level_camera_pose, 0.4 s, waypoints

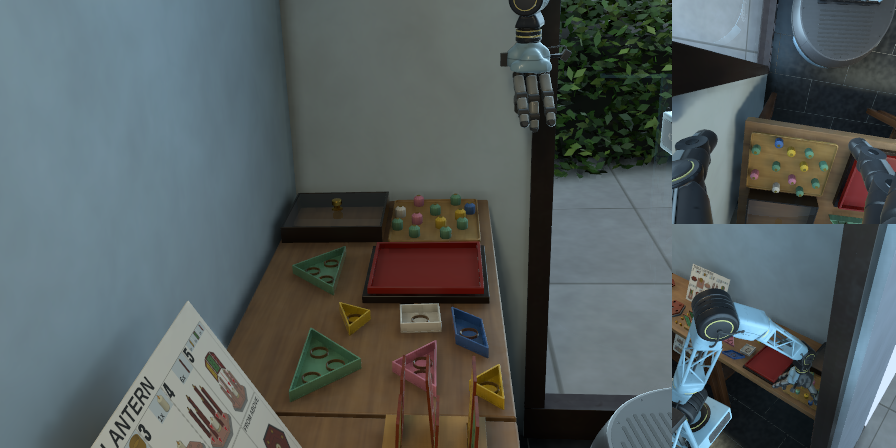R 435 491 1877, 0 100 0, -2 0 -100, 151, tips 0 -89 176, 30 125 157, 0 86 179, -30 125 157. Base. Camera 1551, -2 37 93, 100 6 0
R609623719500600500498500400151t500500500i500500500m500500500r500500500 B500500500

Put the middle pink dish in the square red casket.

R598620697500600500486500401121t500515500m500483500
